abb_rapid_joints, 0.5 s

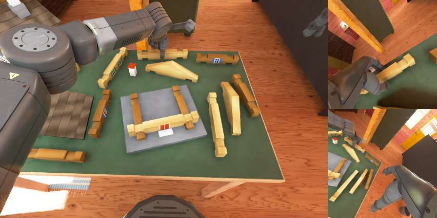R joints 141 68 -82 126 -83 98 -122, 386 -263 296, 0 0 -100, 100 0 0, 96, tips 15 -12 123, 24 105 124, 6 106 125, -10 40 67, -22 39 60. L joints 102 3 -105 47 70 -56 58, 730 22 21, 1 0 -100, -100 -5 -1, 28, tips 16 -26 124, 23 -69 125, 6 -69 125, -10 -41 65, -21 -39 59. Torso joints 172. Base. Camera 162 0 458, 55 2 -83, 2 -100 -1
T_ROB_R: MoveAbsJ [140.5,68.4,-82.5,126.1,-82.8,97.8,-121.8], vmax, fine, tool0;
T_ROB_R: g_MoveTo 96.0;
T_ROB_R: Set_thumb [15.0,-12.3,123.0];
T_ROB_R: Set_index [23.7,105.4,124.3];
T_ROB_R: Set_middle [6.1,106.3,125.3];
T_ROB_R: Set_ring [-10.2,40.5,66.7];
T_ROB_R: Set_little [-21.7,38.8,59.9];
T_ROB_L: MoveAbsJ [102.0,3.3,-105.3,47.4,70.2,-56.1,58.3], vmax, fine, tool0;
T_ROB_L: g_MoveTo 28.0;
T_ROB_L: Set_thumb [15.7,-25.8,123.7];
T_ROB_L: Set_index [23.4,-68.8,125.1];
T_ROB_L: Set_middle [6.3,-68.9,124.9];
T_ROB_L: Set_ring [-9.7,-40.5,65.4];
T_ROB_L: Set_little [-21.3,-39.3,59.0];
Set_torso [171.5];
Set_base [0.0,0.0,0.0];

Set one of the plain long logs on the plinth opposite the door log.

T_ROB_R: Set_thumb [14.9,-12.0,123.1];
T_ROB_R: Set_index [23.1,105.6,124.3];
T_ROB_R: Set_middle [5.9,106.3,125.3];
T_ROB_R: Set_ring [-10.2,40.5,66.0];
T_ROB_R: Set_little [-21.6,38.6,60.1];
T_ROB_L: MoveAbsJ [102.0,3.2,-105.3,47.3,70.2,-56.1,58.3], vmax, fine, tool0;
T_ROB_L: g_MoveTo 21.0;
T_ROB_L: Set_thumb [15.3,-28.3,124.2];
T_ROB_L: Set_index [23.4,-63.3,125.9];
T_ROB_L: Set_middle [6.4,-64.9,125.6];
T_ROB_L: Set_ring [-9.8,-40.0,65.3];
T_ROB_L: Set_little [-21.2,-39.8,59.6];
Set_base [0.0,0.1,0.0];
